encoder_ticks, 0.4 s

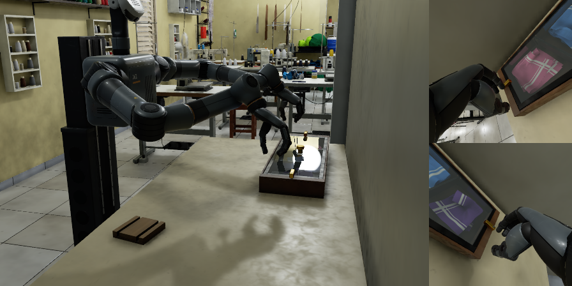R joints 56 46 -55 104 34 -93 60, 637 -144 139, -4 -23 -97, 100 -8 -2, 32, tips 17 22 123, 26 71 124, 6 71 125, -15 71 121. L joints 48 79 -52 103 51 -64 41, 642 393 136, -4 25 -97, -100 -4 3, 33, tips 17 -22 124, 26 -71 125, 6 -71 125, -15 -71 121. Torso joints 606. Base. Camera 792 -1398 501, -26 93 -26, 96 27 -1
2687,2567,1427,3229,2435,995,2729,32,17,22,123,26,71,124,6,71,125,-15,71,121,2589,2942,1455,3218,2633,1316,2511,33,17,-22,124,26,-71,125,6,-71,125,-15,-71,121,606,0,0,2048

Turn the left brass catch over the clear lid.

2521,2728,1538,3507,2487,1055,2736,32,17,22,123,26,71,124,6,71,125,-15,72,121,2439,3196,1534,3444,2799,1512,2507,33,17,-21,123,26,-71,125,6,-71,125,-15,-72,121,607,0,0,2048
